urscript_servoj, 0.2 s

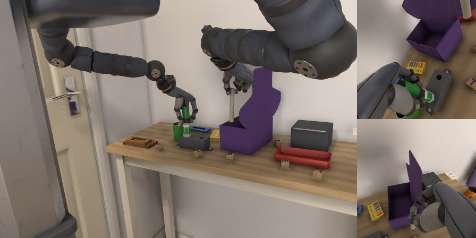R joints 38 17 -72 101 -3 -76 116, 529 41 233, 28 49 -83, 87 -49 0, 3, tips 16 34 124, 16 60 125, 7 45 63, -10 43 56, -22 42 51. L joints 21 45 -48 90 35 -41 19, 523 251 109, -1 1 -100, -94 34 1, 20, tips 15 -29 124, 23 -63 125, 6 -65 125, -10 -41 57, -22 -41 52. Torso joints 895. Base. Camera -193 -458 389, 67 70 -26, 71 -70 -7
servoj([0.6607, 0.3013, -1.2517, 1.7602, -0.0555, -1.3281, 2.0300]) # right
rq_move(246) # right
set_thumb([0.016, 0.034, 0.124]) # right
set_index([0.016, 0.060, 0.125]) # right
set_middle([0.007, 0.045, 0.063]) # right
set_ring([-0.010, 0.043, 0.056]) # right
set_little([-0.022, 0.042, 0.051]) # right
servoj([0.3735, 0.7768, -0.8297, 1.5687, 0.6077, -0.7213, 0.3356]) # left
rq_move(201) # left
set_thumb([0.015, -0.029, 0.124]) # left
set_index([0.023, -0.063, 0.125]) # left
set_middle([0.006, -0.065, 0.125]) # left
set_ring([-0.010, -0.041, 0.057]) # left
set_little([-0.022, -0.041, 0.052]) # left
set_torso([0.895])
set_base([0.000, 0.000, 0.0000])

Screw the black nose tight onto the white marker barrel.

servoj([0.6609, 0.3016, -1.2513, 1.7605, -0.0547, -1.3281, 2.0296]) # right
rq_move(255) # right
set_thumb([0.017, 0.041, 0.122]) # right
set_index([0.017, 0.053, 0.123]) # right
servoj([0.5147, 0.8403, -0.9964, 1.4753, 1.0532, -0.5955, -0.1705]) # left
rq_move(240) # left
set_thumb([0.016, -0.044, 0.119]) # left
set_index([0.022, -0.056, 0.123]) # left
set_middle([0.006, -0.058, 0.122]) # left
set_ring([-0.010, -0.042, 0.056]) # left
set_little([-0.022, -0.042, 0.051]) # left
set_base([0.000, 0.000, 0.0002])
